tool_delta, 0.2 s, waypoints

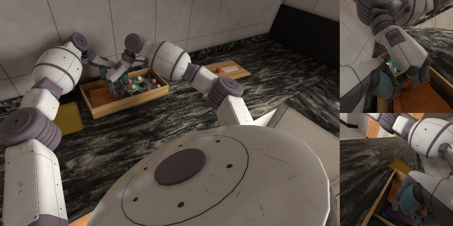R -208 605 744, 0 100 -1, -84 0 -54, 0, tips 22 48 151, 25 69 153, 9 55 81. L -253 605 809, 7 99 -10, -84 0 -54, 0, tips 21 -49 153, 24 -70 154, 9 -55 81. Base. Camera 662, 5 70 72, 100 -7 0

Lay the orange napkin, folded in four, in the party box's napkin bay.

R500500500500500500513t500485502i498513502m500499511 L500500500500500500511t500515500i499489500m500500510 B500500500
